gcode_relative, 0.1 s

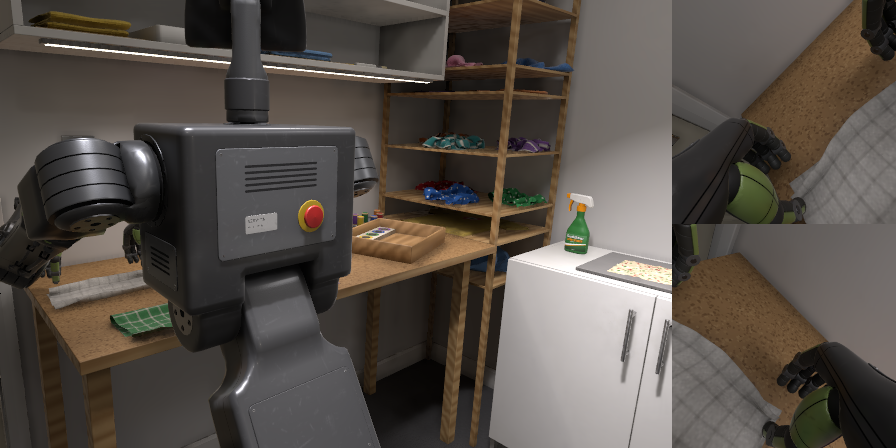R 697 -55 52, -3 0 -100, 98 17 -3, 42, tips 15 18 124, 21 75 125, 4 75 125, -13 76 122, -27 78 109. L 692 145 52, -4 0 -100, -98 18 4, 42, tips 15 -18 125, 21 -76 125, 4 -75 125, -13 -76 122, -28 -78 109. Base. Camera -608 382 453, 73 -65 -22, -66 -75 3

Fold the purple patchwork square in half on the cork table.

T1 G91 G1 X-5.3 Y-1.6 Z10.1 A0.2 B-0.7 C0.1 S41.8
T2 G91 G1 X-4.0 Y-1.2 Z10.1 A0.1 B-0.5 C-0.1 S41.7
